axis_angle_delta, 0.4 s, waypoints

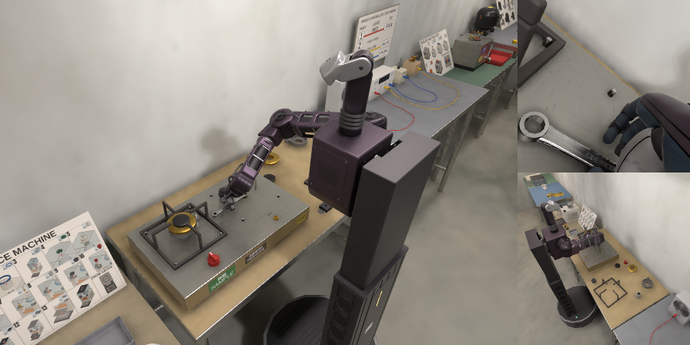R 435 132 86, 1 0 -100, 99 -15 0, 15, tips 13 19 91, 14 57 92, 5 37 62, -9 34 55, -18 33 50. Base. Camera -375 757 1030, 56 -56 -61, -70 -71 0

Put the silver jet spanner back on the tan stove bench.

position: 0.1 -0.1 0.0; rotation: -0.10 0.07 0.99 2.4; gripper: 0.0; thumb: 0.3 1.0 -0.4; index: 0.0 0.0 0.0; middle: 0.0 0.0 0.0; ring: 0.0 0.0 -0.1; little: -0.1 0.0 -0.1
base: 0.0 0.0 -0.1
